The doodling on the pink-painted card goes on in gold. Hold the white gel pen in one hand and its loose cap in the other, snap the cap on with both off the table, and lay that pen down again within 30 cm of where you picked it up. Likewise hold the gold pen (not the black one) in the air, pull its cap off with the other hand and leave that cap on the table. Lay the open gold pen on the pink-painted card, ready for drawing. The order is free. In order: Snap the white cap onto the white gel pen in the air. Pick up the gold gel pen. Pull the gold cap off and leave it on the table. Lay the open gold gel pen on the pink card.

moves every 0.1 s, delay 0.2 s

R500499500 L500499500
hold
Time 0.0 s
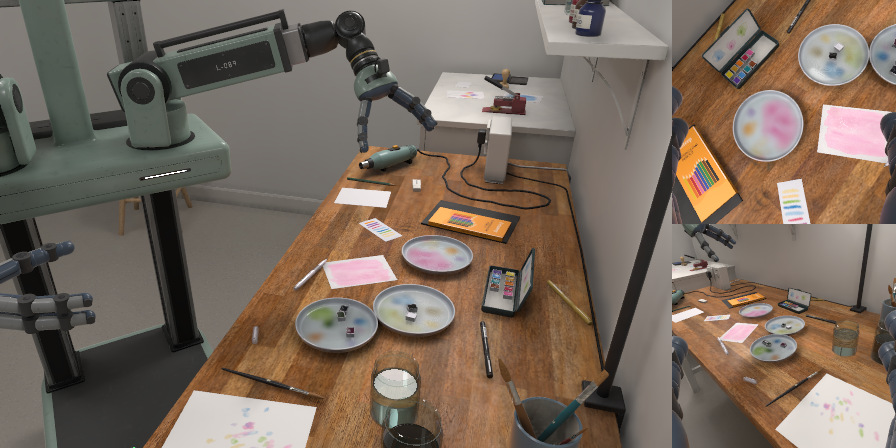C528 R424587390586507551551502414126t500425646i512574647m488574647e365579383 L534586517537573443408520466126t500575645i512426647m488426647e487546551

R500499500
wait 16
R500501500 L499501499
R500506500e500507500 L499506499e500507500
R500514500e500514500 L500513499e500514500
R499522499e500523500 L500521500e500522500
R499529499e500529500 L500528500e500529500
R499534499e500534500 L500533500e500533500
R500533500e500533500 L500533500e500533500
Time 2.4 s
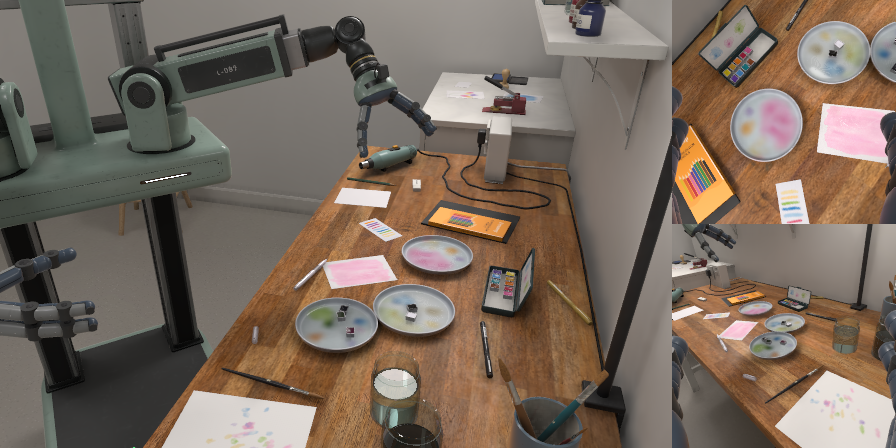C528 R424590390586507551551502414126t500425646i512574647m488574647e365583383 L534589517537573443408520466126t500575645i512426647m488426647e487550550

R500533500e500533500 L500533500e500533500
R500531500e500531500 L500531500e500531500
R500527500e500527500 L500526500e500527500
R500526500e500526500 L500525500e500526500
R500524500e500525500 L499524500e500525500
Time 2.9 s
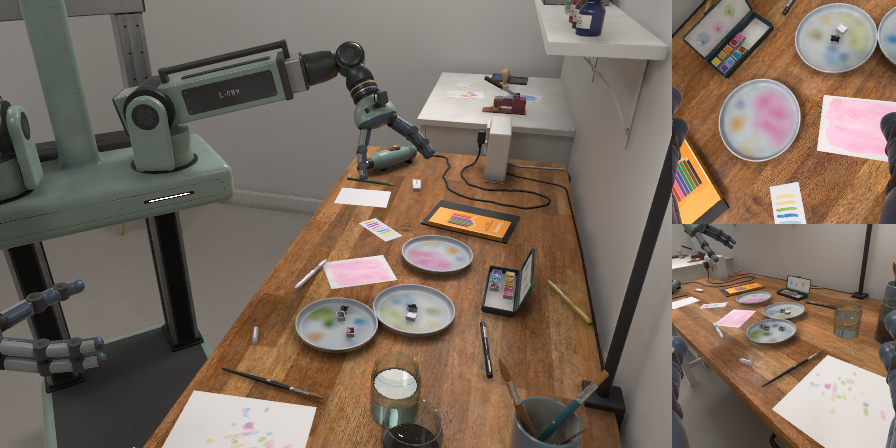C528 R424603390586507551551502414126t500425646i512574647m488574647e364595383 L534602517537573443408520466126t500575645i512426647m488426647e487562551

R500524500e500525500 L499524500e500525500
R500524500e500525500 L499524500e500525500
R500524500e500525500 L500524500e500525500
R499526500e500527500 L500526499e500527500
R499527500e500528500 L500527499e500529500
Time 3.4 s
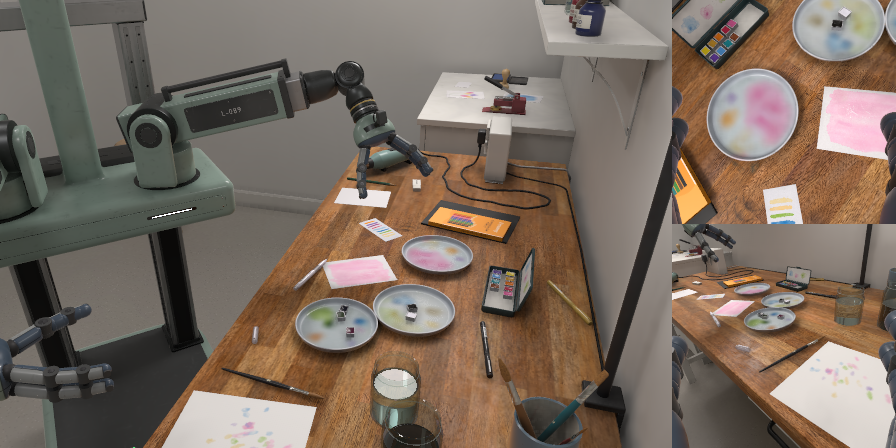C528 R424613390586507551551502414126t500425646i512574647m488574647e365605383 L534612517537573443408520466126t500575645i512426647m488426647e487572551

R499526500e500528500 L500526499e500528500
R500522499e500523500 L500521500e500523500
R500514499e500516500 L500514500e500516500
hold
hold
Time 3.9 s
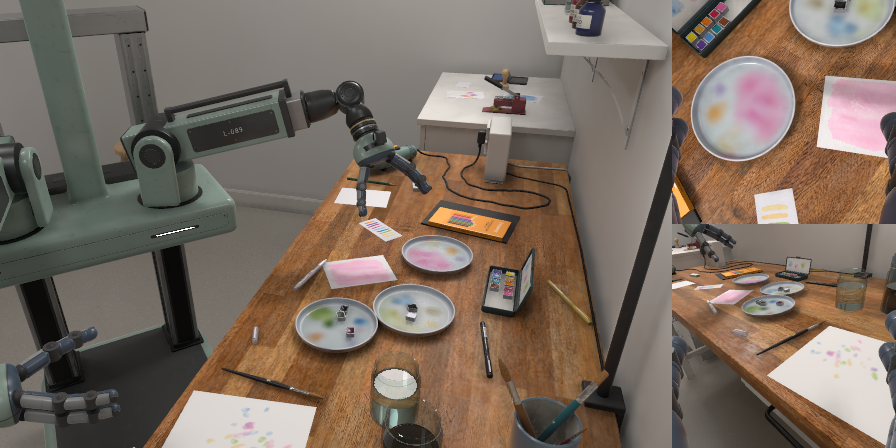C528 R423623390586507551551502414126t500425646i512574647m488574647e364616383 L534622517537573443408520466126t500575645i512426647m488426647e487583550

hold
hold
R501501501500500501500t500501500i500499500m500499500 L499500499t500499500i500501500m500501500
R508502507502499507500t500512500i500488500m500488500 L496501496502502501500t500488500i500512500m500512500
R516504515505499514500 L492503491504504501500i500512500m500512500
R527507525508499524500t500510499i500490499m500490499 L488506484506507502500t500490500i500511500m500511500
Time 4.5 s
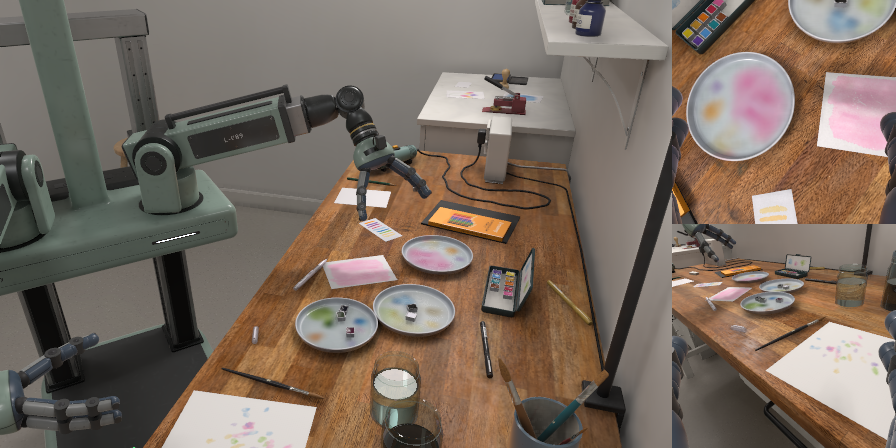C528 R424625390586507551551502414126t500425646i512573647m488573647e365618383 L534624517537573443408520466126t500575645i512426647m488426647e487585550

R534509533511500532500t500507499i500490499m500490499 L484508479508509502500t500493500i500511500m500511500
R537510538511502538500t500506500i500489500m500489500 L480509477509510503500t500494500i500511500m500511500
R537510539510505540500t500506500i500488500m500488500 L478509476510511503500t500494500i500511500m500511500
R534510539508509541500t500506500i500488498m500488498 L477509476511511503500t500494499i500511499m500511499
R531509538506512541500t500507500i500488494m500488494 L476509476512512503500t500493500i500511495m500511495
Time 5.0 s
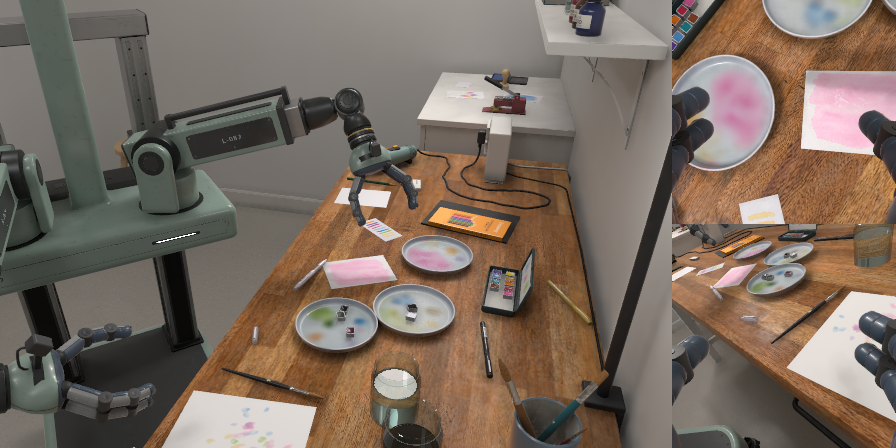C528 R433628399580528553547526416096t500441645i512555646m488555646e375610390 L529627511531578446405520476097t500559646i512445647m488445647e486584545

R528507536504516540500t500508500i500487488m500487488 L475509477512512504500t500492500i500512490m500512490
R526506534502519538500t500509499i500487486m500487486 L474509478512512504500t500491499i500513485m500513485
R524504532501522537500t500509495i500489490m500489490 L474509479512512504500t500491496i500511489m500511489
R523503530500525535500t500509491i500497495m500497495 L473509480513513504500t500491492i500505494m500505494
R522501528499528533500t500510488i500497499m500497499 L472509481513513504500t500491489i500503498m500503498
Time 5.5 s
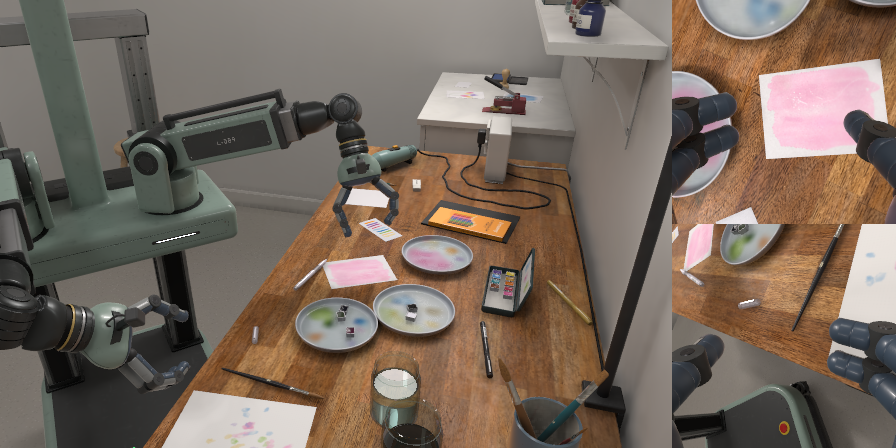C528 R445633413563563546511551415064t500452645i512533635m488533635e393596406 L520631503519587455402518494066t500548646i512465637m488465637e484583534

R521501527498530531500t500512489 L471509482513513504500t500488487i500503499m500503499
R521500526498532528500t500510492 L471509483514514504500t500490491
R521500525498534526500t500504502i500496499m500496499 L470509484514514504500t500496500i500502499m500502499
R521502525498536525500t500494504i500499500m500499500 L470509486514514505500t500497504i500507498m500507498
R522504525498537523500t500499499 L470509487514514505500t500502500i500500501m500500501
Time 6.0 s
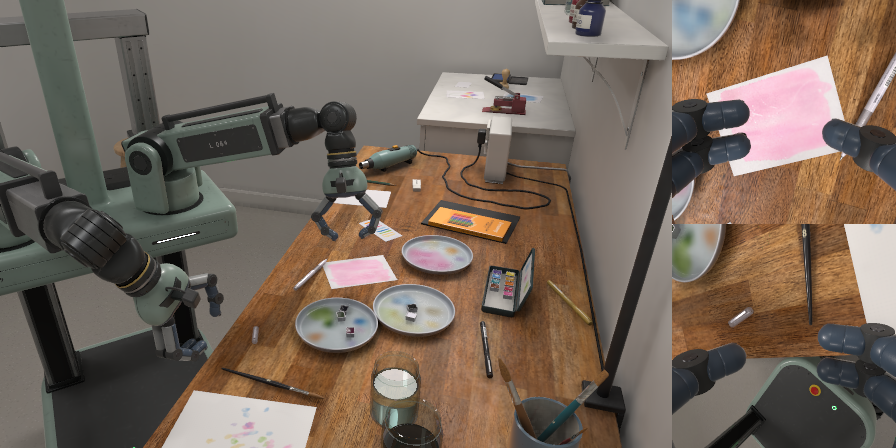C528 R453635424542587526459544420041t500470630i512528631m488528631e410585426 L509635496508594468402513514042t500531630i512472631m488472631e481583522

R522507526499537523500t500502496 L470508488515514505500t500500497i500499501m500499501
R522509527499538522500i500501500m500501500 L470508489515514505500t500499497i500497501m500497501
R523511528499538521500 L470507490515514505500
R522512528497537520500t500502500 L471506491515514505500
R519510524496532516500 L475504493513512504500
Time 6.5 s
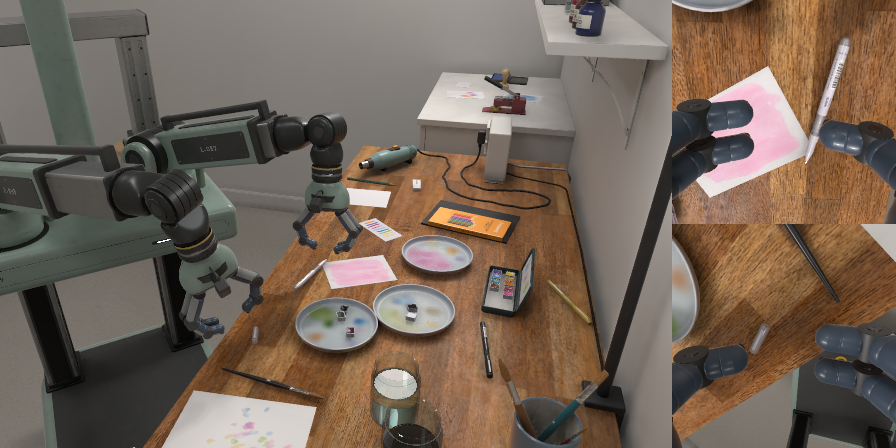C528 R461637433520597509416522451039t500470630i512526631m488526631e428582441 L497639491498599487406502534039t500530630i512474631m488474631e477584510

R514508519496525512500 L481502495510509504500
R508504512497516507500 L488501497
R504502507 L493500498503503502500
hold
hold
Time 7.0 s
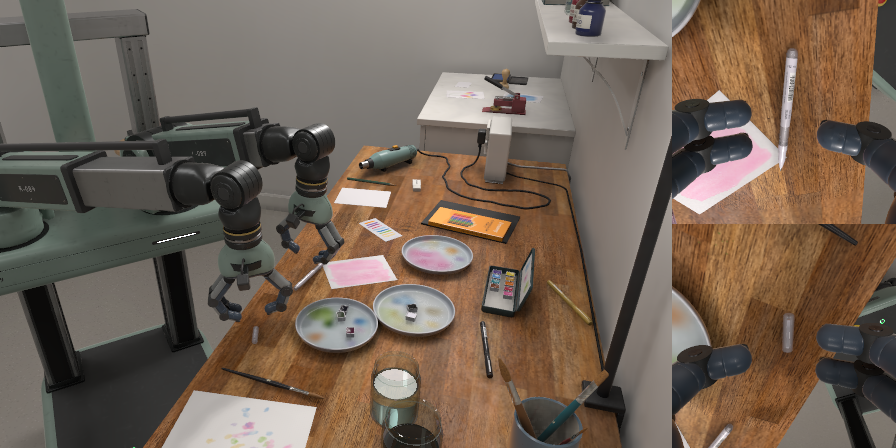C528 R468641442502600500401502488038t500472630i512527631m488527631e444584452 L488641489492600503412491546039t500529630i512473631m488473631e473585500

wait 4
R499499499
hold
hold
R499504500500501500500t500505500i500495500m500495500 L499504500t500494500i500505500m500505500
R498511500 L499511501501500500500
R497520500500502500500i500495500m500495500 L498519503501501501500t500495500i500505500m500505500
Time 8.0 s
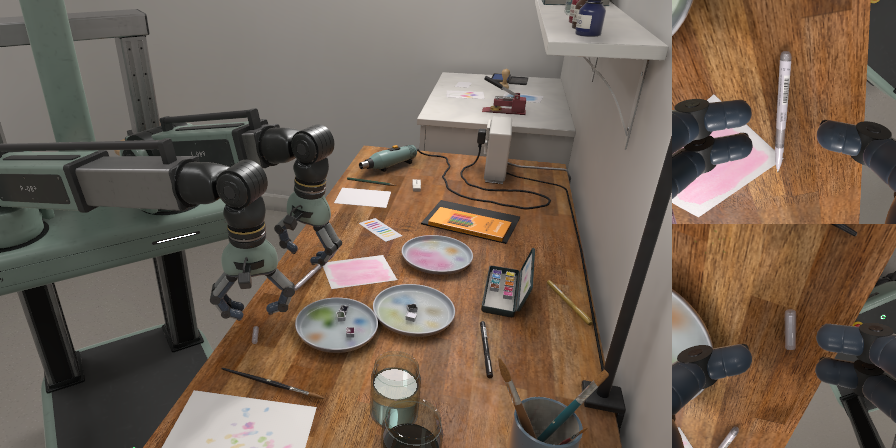C528 R468641443500600500400500491037t500472630i512527631m488527631e445584453 L487641489491599504413490548038t500528630i512473631m488473631e473585500

R496526501t500503499i500495500m500495500 L498525504501502501500t500497500i500505500m500505500
R496527502500502500500 L498527505
R497526503t500502500 L499525505501501501500t500498500
R498521504t500503500 L500521505t500501499
R499516505t500501499i500498499m500498499 L501516505t500497498i500504499m500504499
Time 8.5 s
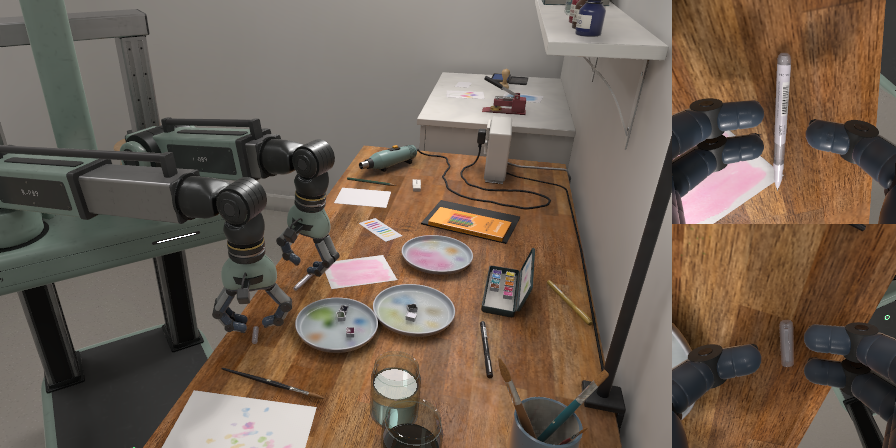C528 R467649443500600500400500493024t500478629i512519630m488519630e444590453 L487649490490599506414488549024t500522630i512481631m488481631e473591500

R499511505t500502500i500499500m500499500 L501511504t500499499i500501499m500501499
R499507504t500502499i500498499m500498499 L501507503t500496499i500503499m500503499
R499504502t500499500i500500501m500500501 L501504502t500499501i500499501m500499501
Rt500500501 Lt500500501
Rt500500501
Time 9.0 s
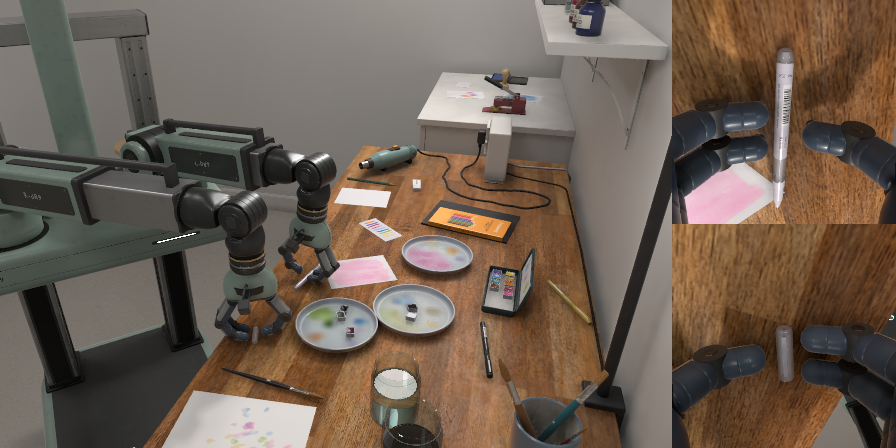C528 R467655445500600500400500494020t500481629i512518630m488518630e444595455 L487655492489599506414487549019t500519629i512483630m488483630e473596501

R500500500 Li500499500m500499500
hold
hold
hold
L499500500
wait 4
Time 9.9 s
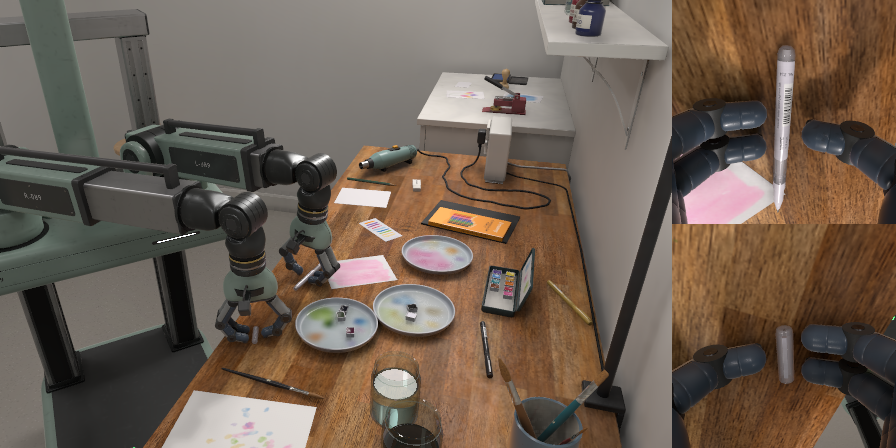C528 R467656445500600500400500494020t500480630i512518631m488518631e444596455 L488655492489599506414487549021t500520630i512482631m488482631e473597502

L500500499
hold
Lt500495500i500505500m500505500
L499500500
Lt500495500i500505500m500505500
L499499500t500497500i500505500m500505500
Lt500497500i500505500m500505500
Lt500497500i500505500m500505500
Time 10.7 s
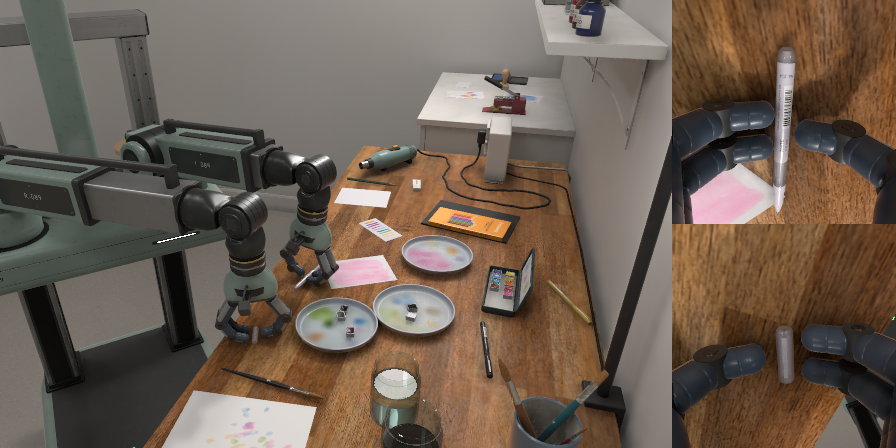C528 R467656445500600500400500494020t500480630i512518631m488518631e444596455 L487656492489599506414487549011t500514630i512487631m488487631e473597502

Lt500496500i500505500m500505500
Lt500496500i500505500m500505500
Lt500499499i500501499m500501499
L500501500t500497497i500502498m500502498
Lt500495496i500504497m500504497
Lt500495496i500504497m500504497
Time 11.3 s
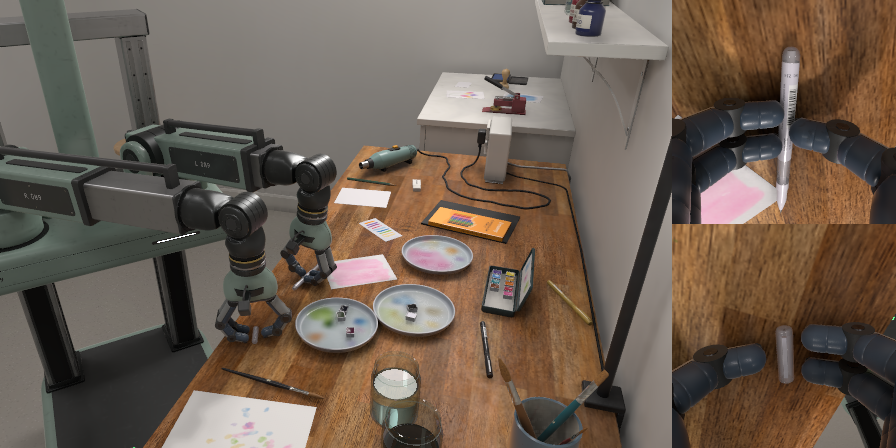C528 R467656445500600500400500494020t500480630i512518631m488518631e444596455 L487655492489599506414487549003t500512631i512492632m488492632e473597502

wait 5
R499500500
R499501500
hold
R500501499
R500501499
R500501499
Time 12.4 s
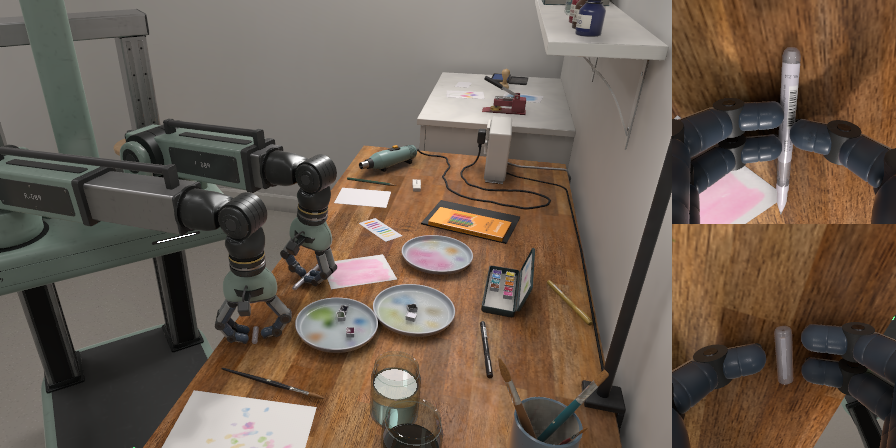C528 R467656445500600500400500494020t500480630i512518631m488518631e444596455 L488656492489599506414487549004t500512630i512492630m488492631e473597502

R500501500
R500501500t500505500i500495500m500495500
hold
Rt500505500i500494500m500495500
Rt500504500i500495500m500495500
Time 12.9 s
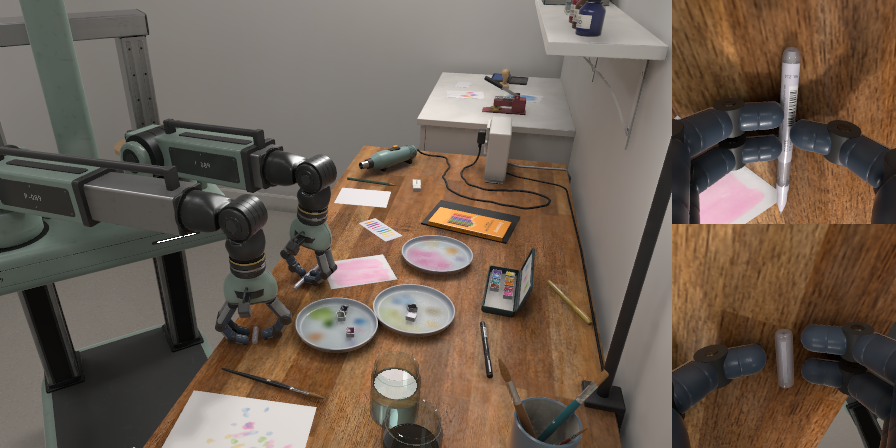C528 R467657445500600500400500494018t500481630i512517631m488517631e444597455 L488656492489599506414487549004t500512630i512492630m488492631e473597502

Rt500503500i500495500m500495500
Rt500501500i500495500m500495500
Rt500500499i500499499m500499499
R500501500t500502497i500498498m500498498
Rt500505496i500497497m500497497
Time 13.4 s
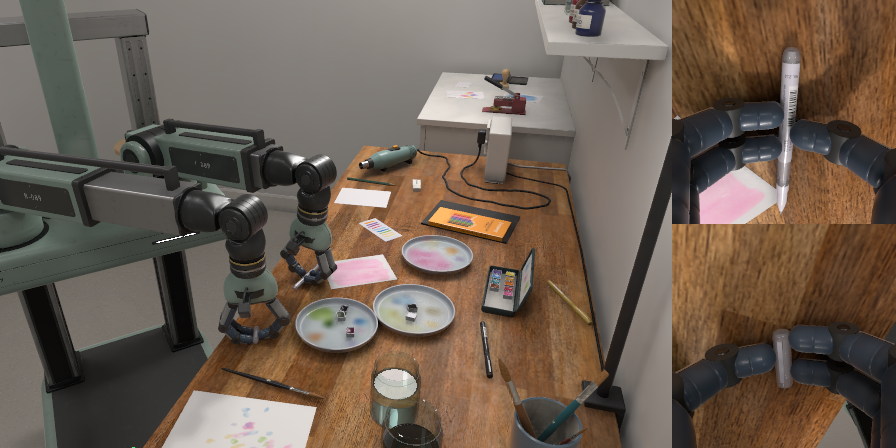C528 R467657445500600500400500494007t500486630i512510631m488511631e444597455 L487656492489599506414487549004t500512630i512492631m488492631e473597502

Rt500504497i500497498
Rt500505498i500496499m500497499
hold
R499501500
hold
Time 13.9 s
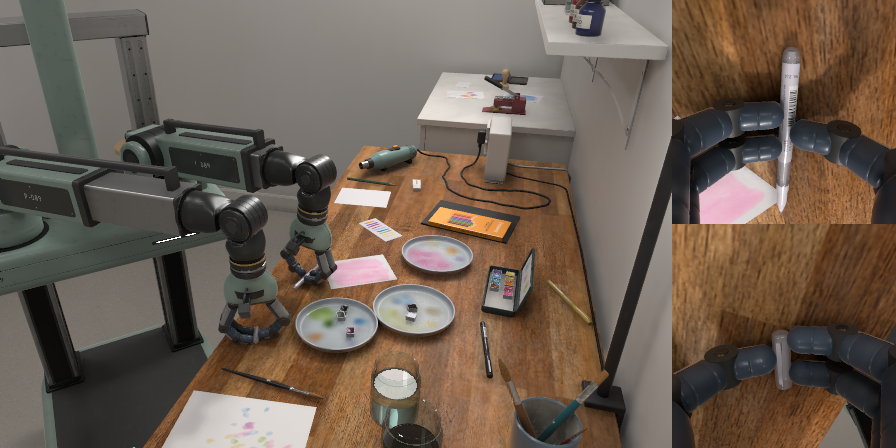C528 R467657445500600500400500494006t500487628i512510630m488510630e444597455 L488656492489599506414487549004t500512630i512492630m488492631e473597502

hold
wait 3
L500498497
L501496494499500499500
L503496488498500497500
L505497482496500494500
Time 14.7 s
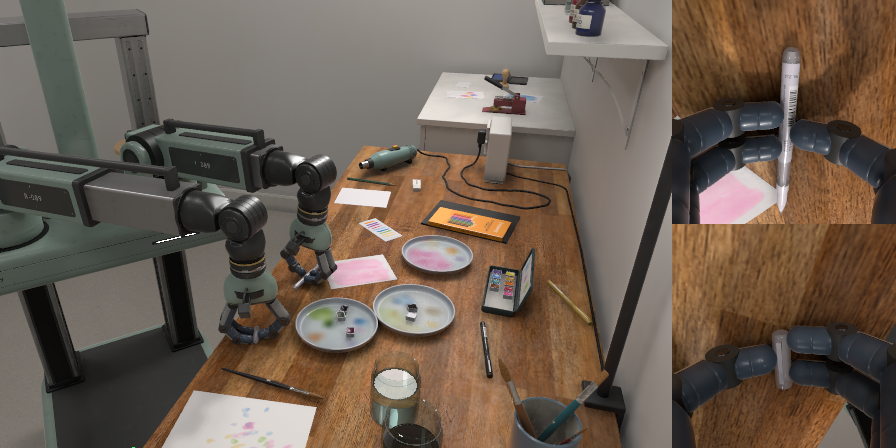C528 R467657445500600500400500494005t500487629i512510630m488510630e444597455 L488656492489599506414487549004t500512630i512492631m488492631e473597502

L506498478495500492500
L506499477495500491500
L505500481
L503501487498500496500
hold
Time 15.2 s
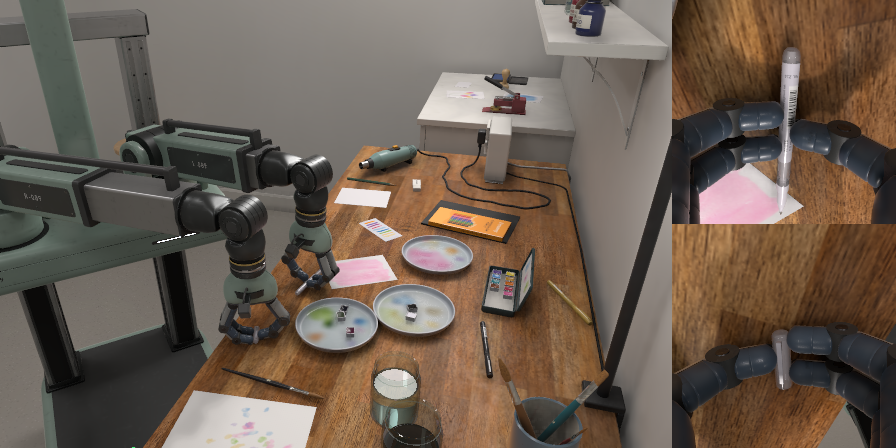C528 R467657445500600500400500494005t500487629i512510630m488510630e444597455 L490655486496600502413496549004t500512630i512492631m488492631e471596499

L501501496t500496498i500503499m500503499
Lt500499499i500501499m500501499
Lt500501500i500499500m500499500
Lt500504500i500497500m500497500
L499499500t500506500i500494500m500494500
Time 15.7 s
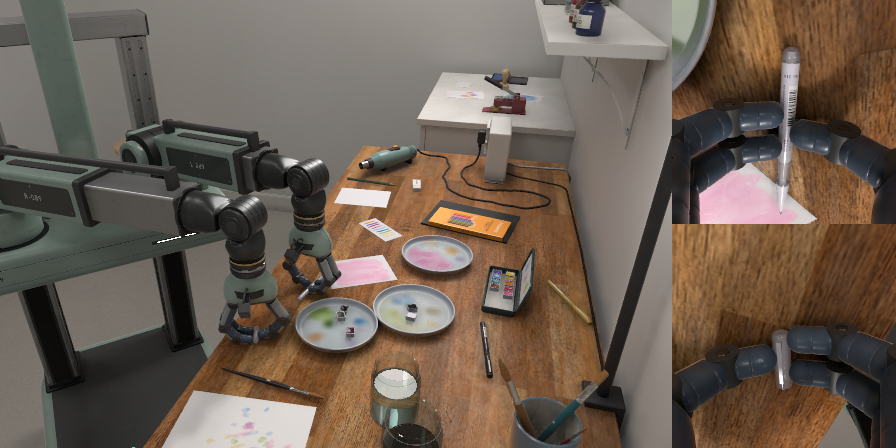C528 R467657445500600500400500494005t500487629i512510630m488510630e444597455 L491656482500600500413500549004t500512630i512492631m488492631e471596497

Li500492500m500492500
Lt500503500
hold
hold
hold
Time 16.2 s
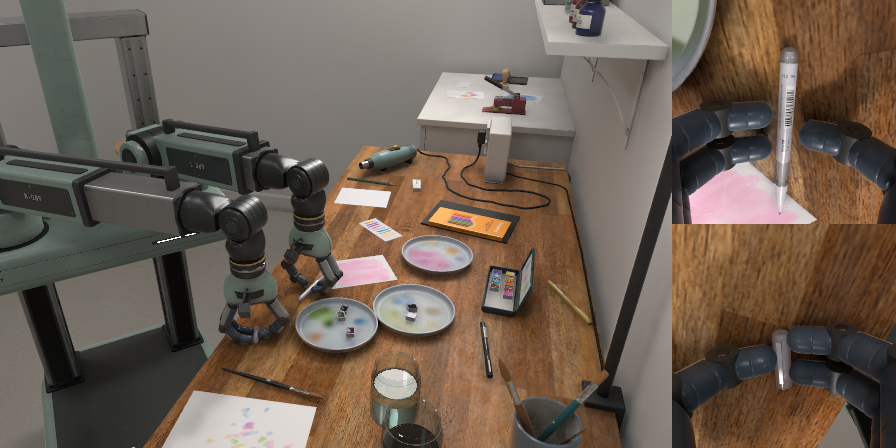C528 R467657445500600500400500494005t500487629i512510630m488510630e444597455 L490656482500600500413500549017t500518629i512484631m488484631e471596497

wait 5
L500500500
hold
L500501500
hold
hold
hold
L500500499
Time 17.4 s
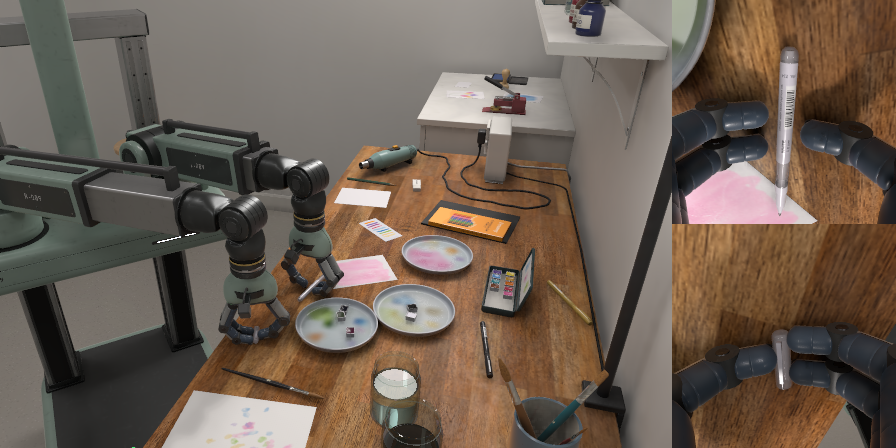C528 R467657445500600500400500494005t500487629i512510630m488510630e444597455 L491656482500600500413500549019t500519630i512483631m488483631e471597497

Lt500493500i500505500m500505500
hold
Li500505500m500505500
Lt500497500i500505500m500505500
Lt500497500i500505500m500505500
Lt500497500i500505500m500505500
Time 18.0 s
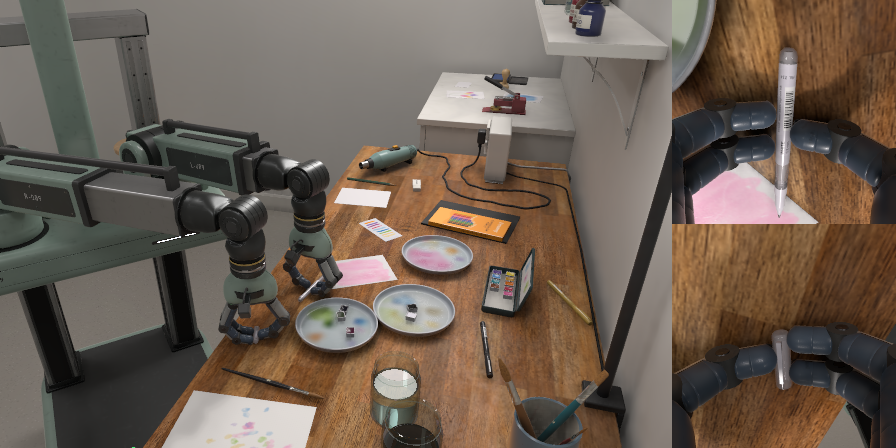C528 R467657445500600500400500494005t500487629i512510630m488510630e444597455 L491656482500600500413500549007t500512630i512488631m488488631e471597497

L499500500t500500499i500501499m500501499
Rt500503499i500496498m500496499 Lt500499497i500502498m500502498
Lt500498497
L500500500t500497498i500503499m500503499
L500500500t500496499
R500501500
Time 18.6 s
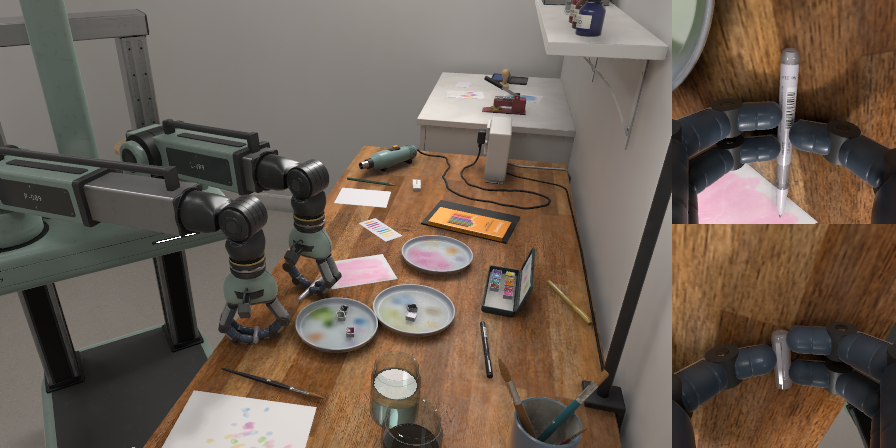C528 R467657445500600500400500494005t500487629i512510630m488510630e444597455 L490656482500600500413500549004t500512629i512491630m488491630e471597497

L500501500t500495498i500503499m500503499
Lt500495497i500504498m500504498
hold
hold
R500493499t500508496i500493496m500494496 L500493499t500493497i500505498m500505498
R501485498500499499500t500513493i500489494m500490494 L500485498499502500500t500493496
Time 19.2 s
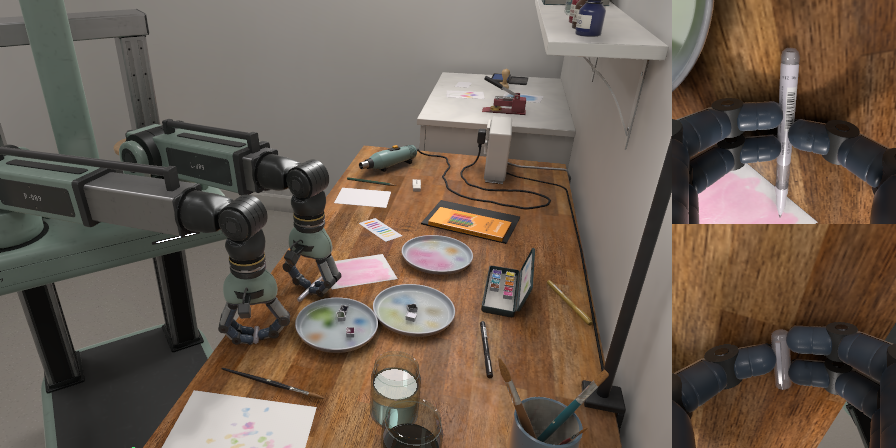C528 R467657445500600500400500494006t500487629i512510630m488510630e444597455 L490656482500600500413500549003t500511629i512491630m488491630e471597497

R507475493500495494500t500514491i500488493m500489493 L497476492498511499500t500492495i500506497m500506497
R515468486499490487500t500514491i500488493m500489494 L495473485496522498500
R524465477497484480500m500488494 L492476479494532497500i500507496m500507496
R530466470496479475500 L490482475493537496500
R533467464495476472500 L489486473492540495500t500491494i500508496m500508496
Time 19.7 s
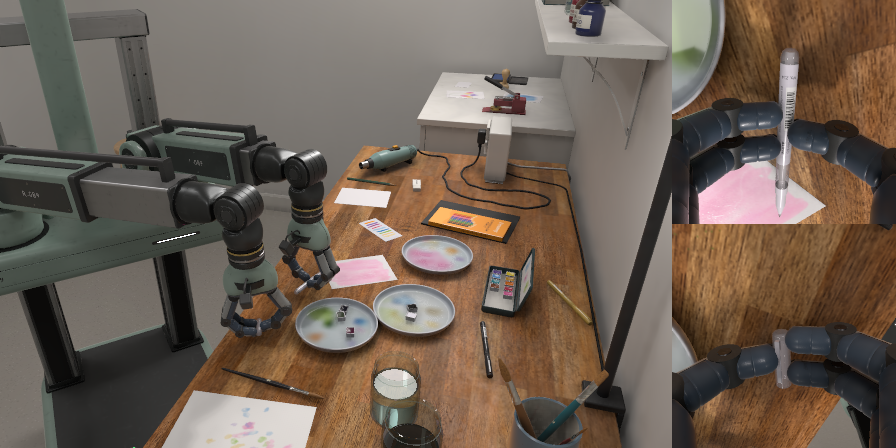C528 R470650443508600500401507487003t500488629i512509630m488509630e443592454 L490650480501600498420502560003t500511630i512491631m488491631e470593496

R533467459495475471500 L489488472492541495500
R532468454495475472500 L488489472492541494500t500490493i500508495m500508495
R528469452495476474500 L488490472493541494500
R520474459496479477500 L487491473493541493500t500489493i500509495m500509495
R511481471496484480500 L487492473493541493500
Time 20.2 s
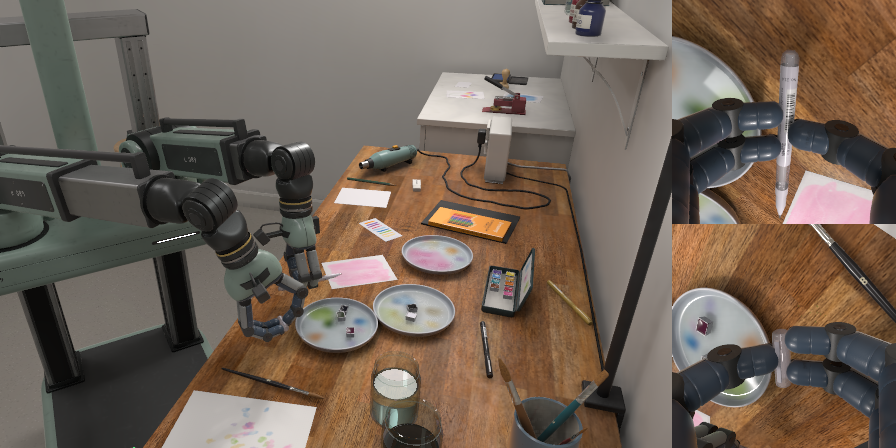C528 R483637428542591502418539457003t500488629i512509630m488509630e437586442 L486645469503599486462514592003t500511630i512491631m488491631e466589494

R502489486497489486500 L486492473493541493500t500488491i500510494m500510494
R497496497 L485493473493541493500
R496499502 L484493473493541492500
L484494474493541492500t500486490i500511493m500511493
L484495474492541491500
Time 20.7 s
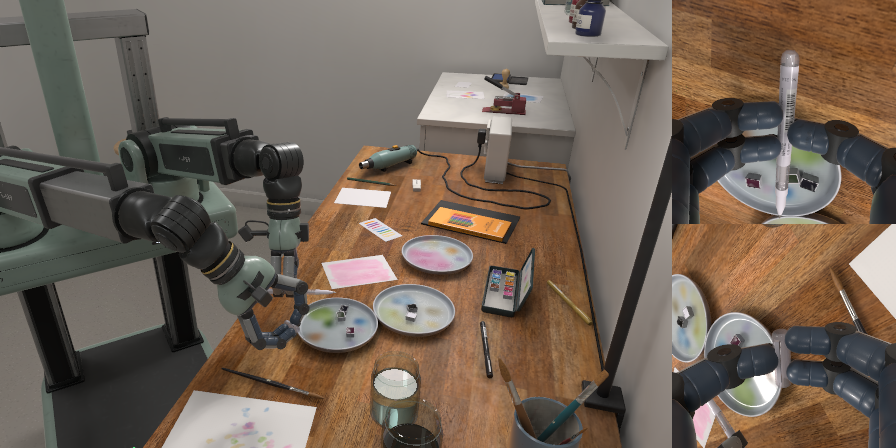C528 R487632420559581508437552442003t500488629i512509630m488509630e432585430 L481642458502597476517523596003t500511630i512491631m488491631e462587490

L484495474492540491500
L483495474492540491500t500485489i500512492m500512492
L483495475492539490500
L485496479493534491500
L488497484495526493500
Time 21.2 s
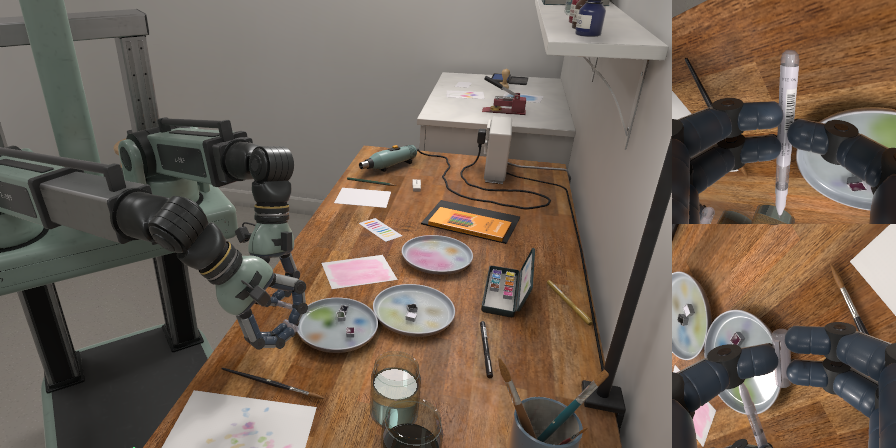C528 R486632420559580508438552441003t500488629i512509630m488509630e430586430 L474640448497594467566527570003t500511630i512491631m488491631e460587487

L492498490497517496500
L496499494498509498500
hold
L499499499
hold
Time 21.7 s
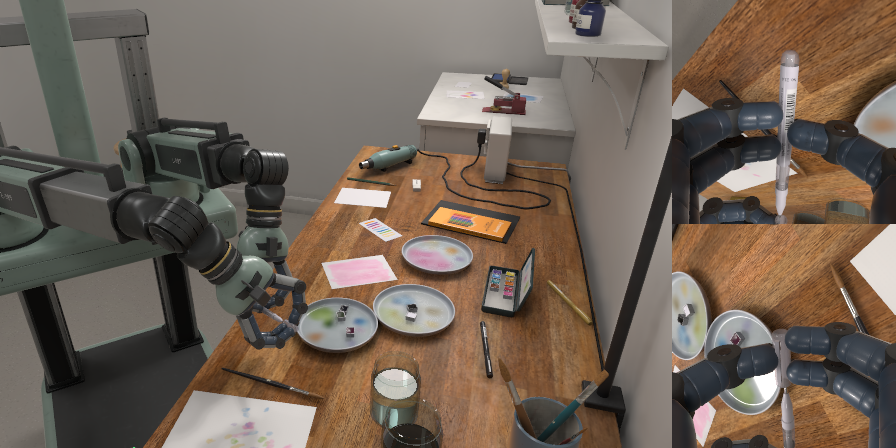C528 R486632420559580508438552441003t500488629i512509630m488509630e431586430 L471639443494593463585524546003t500511630i512491631m488491631e458587484

hold
R499499499
R498499499
R496499499
R495500501
R495501504
R495502506
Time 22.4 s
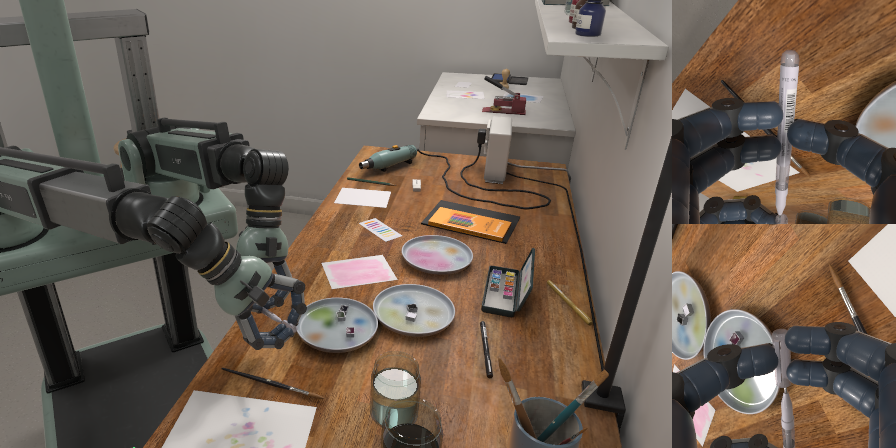C528 R486632420559580508438552441003t500488629i512509630m488509630e430586430 L470639442494592462586524546003t500511630i512491631m488491631e458588484

R496502506
R496502506
R496501506
R495501507
R495501507
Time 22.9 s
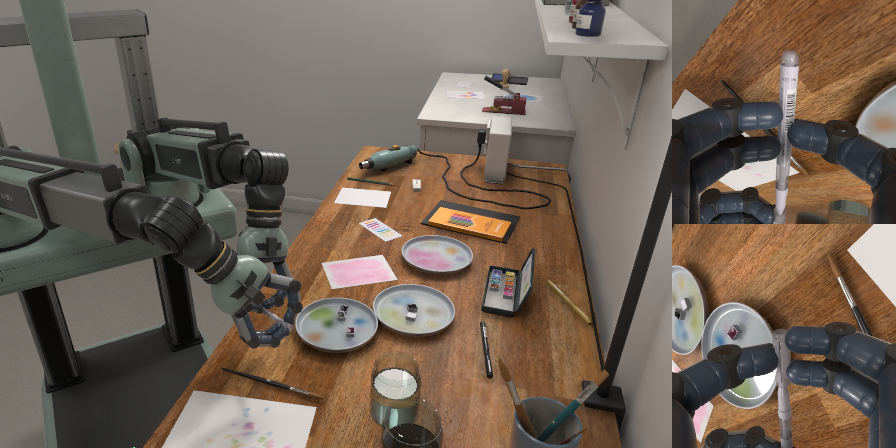C528 R484633422559580508438552441003t500488629i512509630m488509630e428587432 L470639442494592462586524546003t500511630i512491631m488491631e458588484

R495502507
R496502507
R496502506 L500499500
R496502506
R495502506
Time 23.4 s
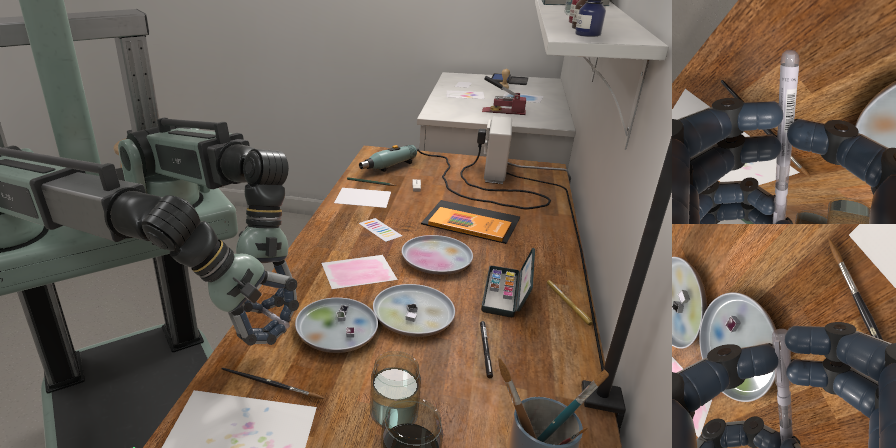C528 R483633424559580508438552441003t500488629i512509630m488509630e427587434 L470639443494592462586524546003t500511630i512491631m488491631e458588484

R495502507
R495501507
R500499500 L500499500
hold
hold
